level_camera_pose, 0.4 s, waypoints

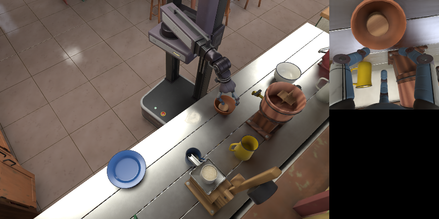R 376 1066 736, 36 89 -28, 93 -34 11, 74, tips 0 -45 147, 39 23 147, -38 22 146. Camera 1186, -1 84 54, 100 1 0
R594766434536589472593466511074t500500500i500500500m500500500

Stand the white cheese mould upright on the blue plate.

R594758434535590473594467511073
